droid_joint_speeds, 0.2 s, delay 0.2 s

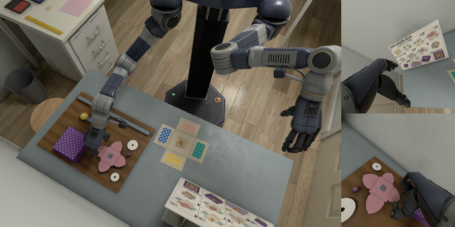R joints 51 50 -47 74 25 -72 16, 604 -424 68, 1 -1 -100, 94 -34 2, 32, tips 16 14 108, 15 79 110, 6 43 74, -10 40 66, -21 39 59. L joints -33 101 54 83 -68 -102 -43, 556 233 381, 0 0 -100, -100 0 0, 96, tips 15 12 123, 21 -106 124, 4 -106 125, -13 -107 122, -28 -104 102. Torso joints 546. Base. Camera 854 -92 1020, -43 -5 -90, -14 99 1

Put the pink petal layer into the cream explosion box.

[0.01, 0.00, 0.01, -0.03, 0.01, 0.03, -0.03, 0.66, 0.000, 0.000, 0.000, 0.000, 0.000, 0.000, 0.000, 0.000, 0.000, 0.000, 0.000, 0.000, 0.000, 0.000, 0.000, 0.00, 0.00, 0.00, 0.00, 0.00, 0.00, 0.00, 0.00, 0.000, 0.000, 0.000, 0.000, 0.000, 0.000, 0.000, 0.000, 0.000, 0.000, 0.000, 0.000, 0.000, 0.000, 0.000, 0.000, 0.000, 0.000, 0.00]
